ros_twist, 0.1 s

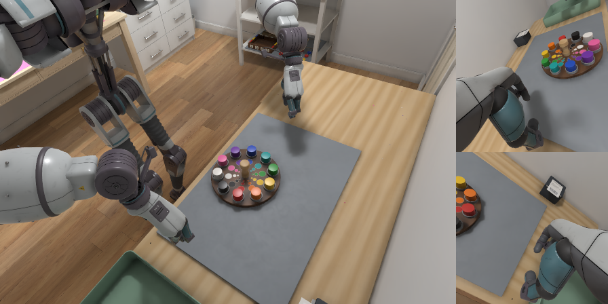R 558 -335 149, -30 -1 -95, 95 0 -30, 28, tips 24 24 133, 25 91 135, 9 54 92. L 614 285 117, 0 0 -100, -65 76 0, 28, tips 24 -25 133, 25 -91 135, 9 -55 92. Base. Camera 930 -486 846, -42 50 -76, 82 56 -8

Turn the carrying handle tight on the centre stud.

finished: true
